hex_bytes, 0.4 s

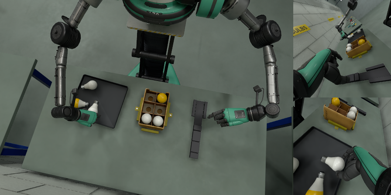R -296 1021 221, -16 95 28, 93 25 -29, 27, tips 15 17 124, 15 76 125, 6 44 64, -10 41 57, -21 40 52. L 320 908 178, -38 93 -3, 92 38 5, 43, tips 15 -7 124, 15 -86 126, 7 -44 74, -10 -40 66, -21 -39 59. Base. Camera 1941, -1 96 29, 100 1 0

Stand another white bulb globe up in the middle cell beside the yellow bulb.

99CA105B27765417F0DD880080080080080080080080A7F47F58127F28008008008008008008008008008DB800800800800800800800800800800800800800800800800800800
